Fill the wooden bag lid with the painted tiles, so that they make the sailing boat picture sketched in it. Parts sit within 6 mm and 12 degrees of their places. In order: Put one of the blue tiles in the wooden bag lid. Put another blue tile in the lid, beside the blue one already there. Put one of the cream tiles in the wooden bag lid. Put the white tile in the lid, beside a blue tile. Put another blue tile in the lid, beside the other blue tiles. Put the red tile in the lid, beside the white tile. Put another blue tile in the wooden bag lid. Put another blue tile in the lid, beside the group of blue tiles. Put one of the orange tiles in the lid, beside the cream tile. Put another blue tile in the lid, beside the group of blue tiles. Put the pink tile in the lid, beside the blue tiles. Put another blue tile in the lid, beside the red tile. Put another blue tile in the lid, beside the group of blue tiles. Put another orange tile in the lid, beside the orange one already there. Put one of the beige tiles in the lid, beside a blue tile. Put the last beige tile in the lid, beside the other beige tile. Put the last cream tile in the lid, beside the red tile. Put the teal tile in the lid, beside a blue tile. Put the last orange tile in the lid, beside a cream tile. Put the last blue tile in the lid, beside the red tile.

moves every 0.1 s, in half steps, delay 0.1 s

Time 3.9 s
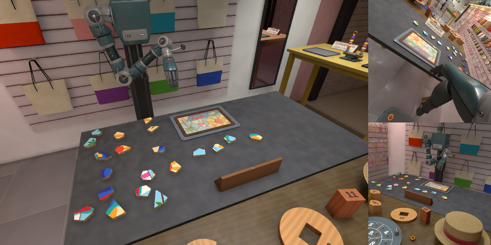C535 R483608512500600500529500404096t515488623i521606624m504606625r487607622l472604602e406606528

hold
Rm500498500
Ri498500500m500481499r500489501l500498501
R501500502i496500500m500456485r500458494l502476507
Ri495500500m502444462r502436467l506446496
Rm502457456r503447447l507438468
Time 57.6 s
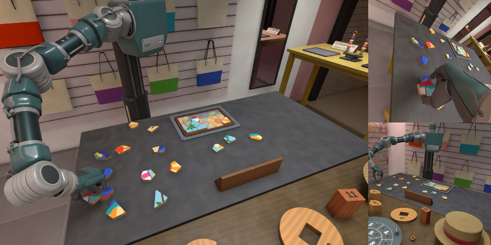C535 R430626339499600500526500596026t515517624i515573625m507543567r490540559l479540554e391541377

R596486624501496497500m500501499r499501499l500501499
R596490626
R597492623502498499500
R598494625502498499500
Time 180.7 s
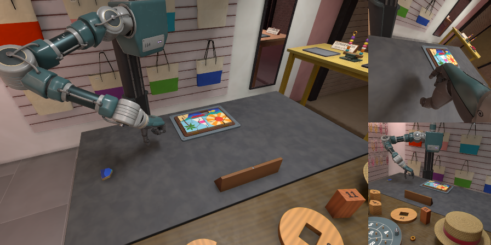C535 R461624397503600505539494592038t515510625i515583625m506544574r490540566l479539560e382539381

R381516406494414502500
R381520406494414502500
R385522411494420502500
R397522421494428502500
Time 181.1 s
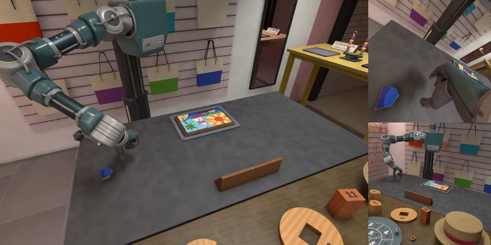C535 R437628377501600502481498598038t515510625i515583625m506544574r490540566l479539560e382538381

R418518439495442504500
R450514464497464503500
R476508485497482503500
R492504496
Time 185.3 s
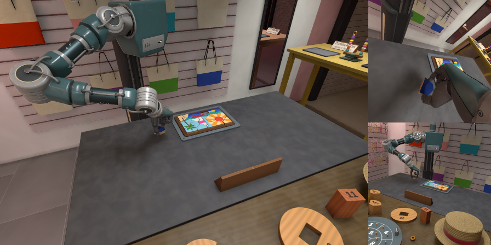C535 R477622420499600499539501592024t515518624i515571625m506545565r490542558l478541552e396557380

R604506606501550497500
R605510608499550498500
R607514607499552498500
R607518609499552498500
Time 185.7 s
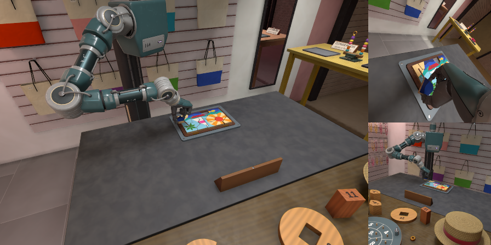C535 R499624441499600500569500572024t515518624i515571625m506545565r490542557l478541552e414577387

R605520608497552499500
R595518598497548499500
R581518582497540499500
R553514556497526499500
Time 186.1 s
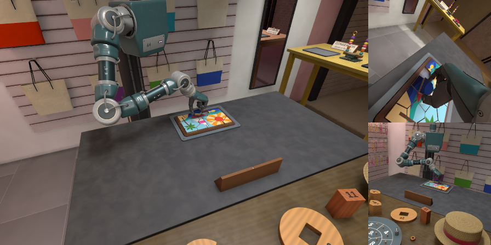C535 R517627459499600501588500547024t515518624i515571625m506545565r490542557l478541552e429592402

R528510531497514499500
R510504511499506498500
R504502505499502498500
hold
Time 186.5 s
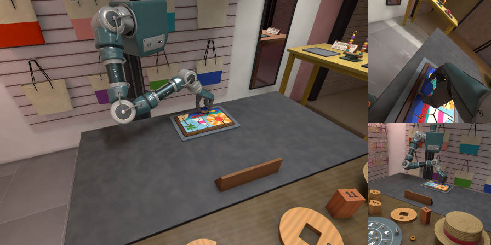C535 R525628467500600500594500535024t515518624i515571625m506545565r490542557l478541552e436598412

hold
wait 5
R500502500
hold
hold
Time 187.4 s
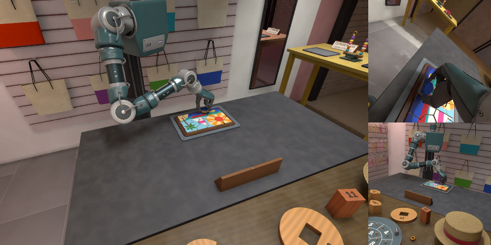C535 R525629467500600500594500535024t515518624i515571625m506545565r490542557l478541552e436598412

hold
R502502499499500498500
R504504499501502497500
R504506499501502497500
R503508501
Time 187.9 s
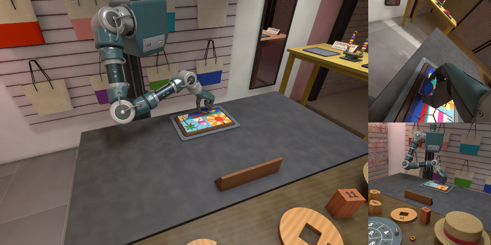C535 R526629466501600501594499534024t515518624i515571625m506545565r490542557l478541552e435598412

R501508502
hold
R499502503
R498502501
hold
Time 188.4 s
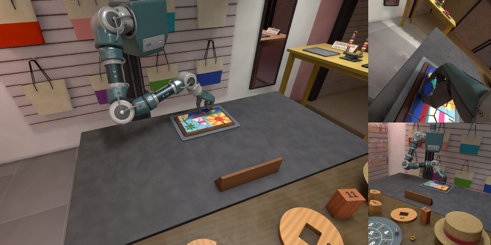C535 R526631466502600501594498534024t515519624i515571625m506545565r490542557l478541552e435598412

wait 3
Rt500504500i500496500
Rt500499500i500499500
Ri500501500
Rt500498500i500502500
Rt500498500i500503500
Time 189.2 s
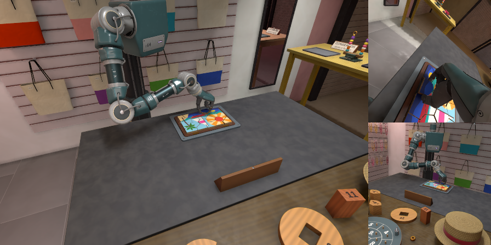C535 R526631466502600501594498534026t515517624i515572626m506545565r490542557l478541552e434598412

Rt500497500i500503500
R499496503t500491500i500511500m500499504r500500502l500499502
R499488503t500483499i500518499m500500506r500500504l501498503
R501474502t500481499i500520499m500500506r500499503l501499505
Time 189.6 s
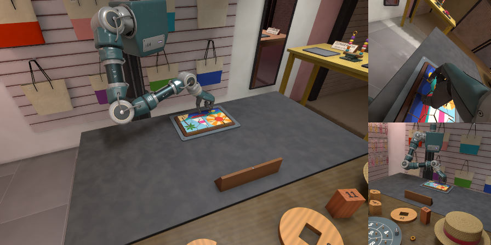C535 R526630466501600501594498534031t515515624i515576626m506545565r490542558l478541552e434598412

R502464499t500489500i500512500m500500505
R503456484t500497500i500504500m500499504r500500502l500500502
R507452464r500500502l500500502
R509436433
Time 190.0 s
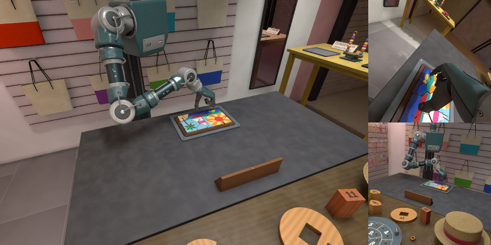C535 R526623463502600501594498534055t515499624i515595625m506544573r490541562l479539557e437596408

R512420411r500500502l500500502
R514410398499500503500r500500502
R515410397r500500502
R514416406r500500502
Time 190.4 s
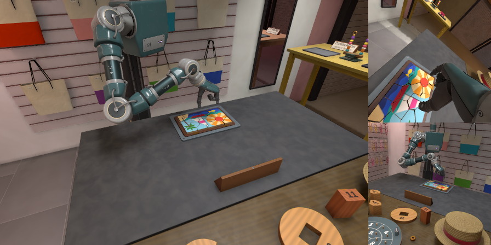C535 R529606444501600500594499534054t515499624i515594625m506543574r490541564l478539559e439585395

R511428420
R506450449r500499501
R504474475
R502490493
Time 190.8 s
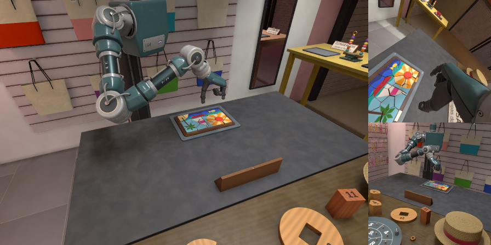C535 R530594429501600500594499534054t515499624i515594625m506543574r490540566l478539559e440578389

R500498500
hold
hold
hold
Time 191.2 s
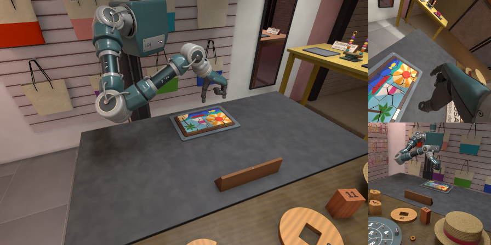C535 R531593429500600500594500534054t515499624i515594625m506543574r490540566l478539559e440578388

hold
hold
hold
hold
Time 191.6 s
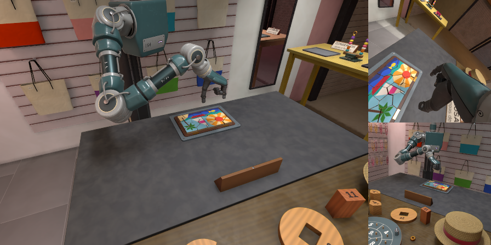C535 R531593429500600500594500534054t515499624i515594625m506543574r490540566l478539559e440578388

hold
hold
hold
hold
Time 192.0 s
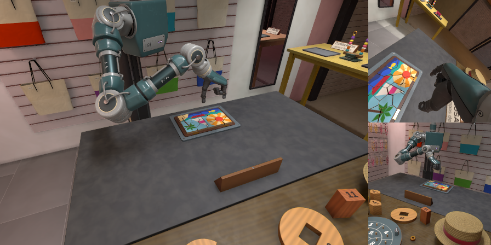C535 R531593429500600500594500534054t515499624i515594625m506543574r490540566l478539559e440578388

done
